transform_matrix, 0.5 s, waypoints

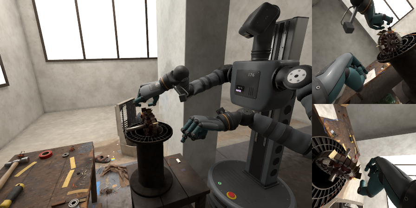R 586 -104 740, 16 -64 -76, 99 11 11, 18, tips 17 24 106, 17 70 108, 6 43 74, -10 40 66, -21 39 59. L 496 113 663, 65 -12 -75, -73 18 -66, 0, tips 21 -44 80, 18 -47 124, 6 -44 75, -10 -40 66, -22 -39 60. Camera 732 533 935, -29 -92 -28, -95 31 -3
right matrix: -0.008 0.988 0.155 0.586 0.764 0.106 -0.636 -0.104 -0.645 0.113 -0.756 0.740; gripper: 0.018; thumb: 0.017 0.024 0.106; index: 0.017 0.070 0.108; middle: 0.006 0.043 0.074; ring: -0.010 0.040 0.066; little: -0.021 0.039 0.059
left matrix: -0.211 -0.732 0.648 0.496 -0.977 0.178 -0.117 0.113 -0.030 -0.658 -0.752 0.663; gripper: 0.000; thumb: 0.021 -0.044 0.080; index: 0.018 -0.047 0.124; middle: 0.006 -0.044 0.075; ring: -0.010 -0.040 0.066; little: -0.022 -0.039 0.060

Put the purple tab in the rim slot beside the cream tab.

right matrix: -0.015 0.985 0.172 0.572 0.772 0.121 -0.623 -0.099 -0.635 0.123 -0.763 0.748; gripper: 0.021; thumb: 0.017 0.022 0.106; index: 0.017 0.072 0.107; middle: 0.006 0.044 0.073
left matrix: -0.311 -0.735 0.602 0.510 -0.950 0.257 -0.178 0.127 -0.024 -0.627 -0.779 0.669; thumb: 0.022 -0.044 0.080; index: 0.017 -0.047 0.124; little: -0.022 -0.039 0.059
